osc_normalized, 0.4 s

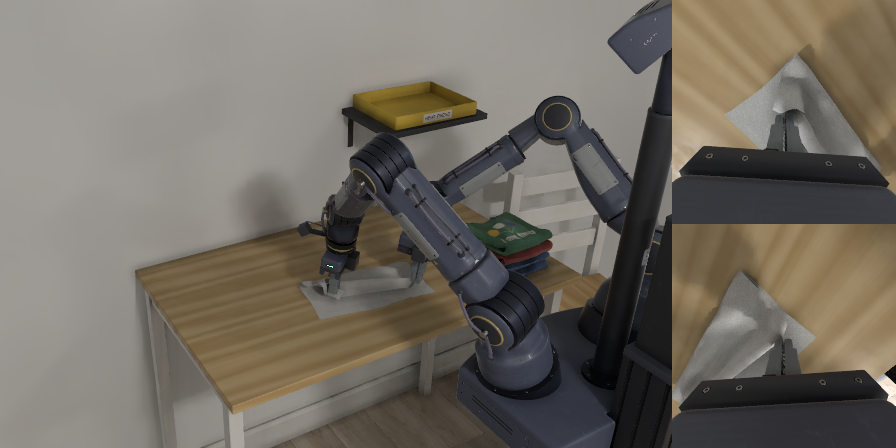R 472 78 34, 17 0 -99, -78 -61 -14, 2. L 529 275 35, 18 0 -98, 61 -78 11, 2. Base. Camera -737 1049 985, 75 -46 -47, -51 -86 2

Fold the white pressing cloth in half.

[-0.069, -0.009, -0.004, 0.000, 0.032, 0.002, 1.00, -0.113, 0.009, 0.007, 0.017, 0.026, -0.001, 0.90, 0.000, 0.000, 0.000]
